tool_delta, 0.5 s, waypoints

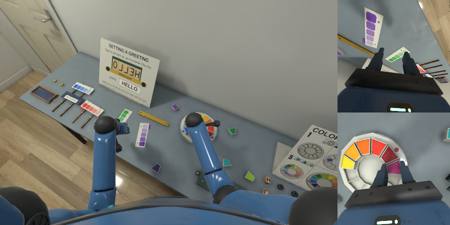R 190 815 375, 37 92 11, 28 0 -96, 36. L -236 740 367, -2 93 36, -99 2 -11, 53. Base. Head 0 57. Camera 848, 0 84 54, 100 0 0

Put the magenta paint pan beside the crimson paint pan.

R500500501501500500519 L500500500500500501500 B500500500 E500500
